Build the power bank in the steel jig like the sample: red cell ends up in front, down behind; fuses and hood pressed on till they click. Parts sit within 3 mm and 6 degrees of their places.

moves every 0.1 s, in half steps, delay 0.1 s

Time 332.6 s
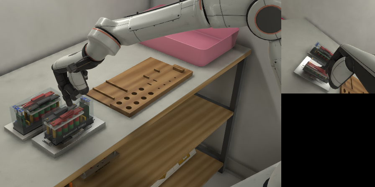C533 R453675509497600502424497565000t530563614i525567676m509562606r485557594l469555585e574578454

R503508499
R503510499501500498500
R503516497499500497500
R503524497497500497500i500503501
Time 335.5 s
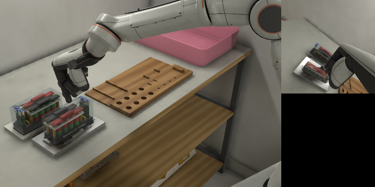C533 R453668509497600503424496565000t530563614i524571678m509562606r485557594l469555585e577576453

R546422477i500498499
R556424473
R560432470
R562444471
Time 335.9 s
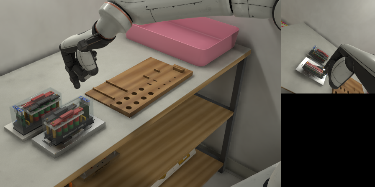C533 R463652504496600503424495565000t530563614i525567676m509562606r485557594l469555585e591571447

R556460473i500499500
R548482478i500500501
R533502484
R519516493
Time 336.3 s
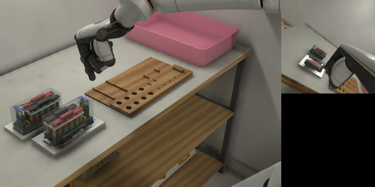C533 R474645499496600503424495565000t530563614i525567676m509562606r485557594l469555585e601569443

R508518497
hold
hold
hold
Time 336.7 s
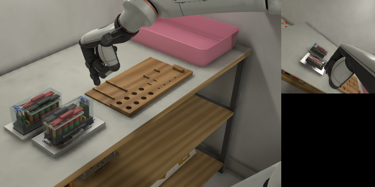C533 R475648498497600503424496565000t530563614i525566676m509562606r485557594l469555585e601569443

hold
Rt500500502i499504502
Rt499499518i499513504m499501509r500499503l500500501
Rt496480550i499540507m498509537r500498526l501496515
Rt493443559i502564503m497545564r497529566l499507548
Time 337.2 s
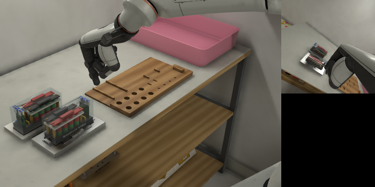C533 R475648498497600502424496565000t529562627i524576679m508562613r486556597l469555586e601569443

Rt494428538i504561497m497579557r496578571l493550566
Rt496445510i506537495m499574529r498581545l491584545
R502498501t499477498i504517496r500553510l494577509
Rt500492498m501514499r501520498l498540491
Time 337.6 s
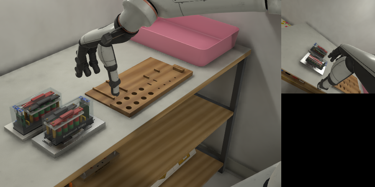C533 R475648498497600502424496565133t521489677i529644678m505642679r482632675l461621656e601569443

Rr500513498l500515492
Rl499508496
Rt500499500l498507496
hold
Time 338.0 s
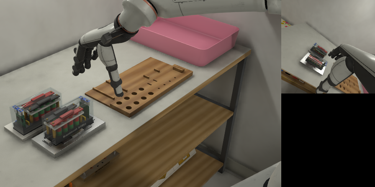C533 R475648498497600502424496565136t522484675i530648677m506649678r482649673l461644648e601569443

hold
hold
hold
hold
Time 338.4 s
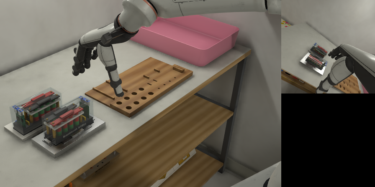C533 R475648498497600503424496565136t522484675i530648677m506649678r482649673l461643648e601569443

hold
hold
hold
hold
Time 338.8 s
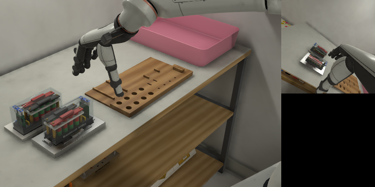C533 R475648498497600503424496565136t522484675i530648677m506649678r482649673l461643648e601569443

hold
